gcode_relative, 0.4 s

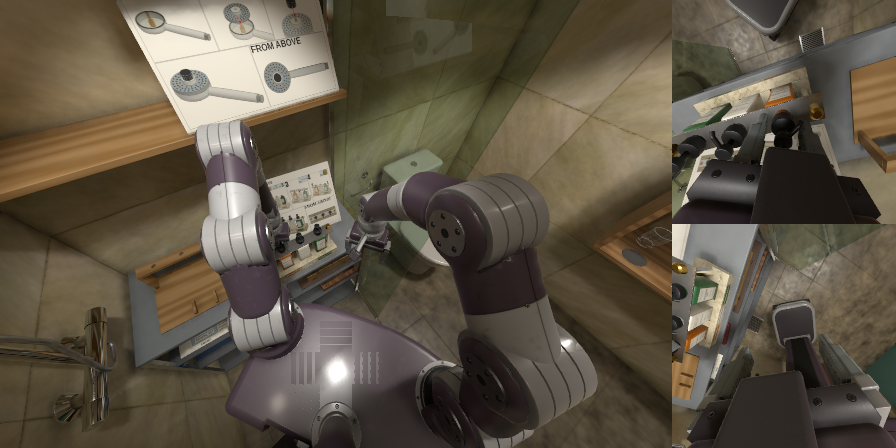R 346 55 299, 0 0 -100, 0 -100 0, 94. L 329 365 180, 0 0 -100, -40 92 0, 45. Base. Camera 10 27 911, 54 20 -82, 35 -94 0

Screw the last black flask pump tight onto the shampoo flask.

T2 G91 G1 X0.1 Y0.8 Z-3.2
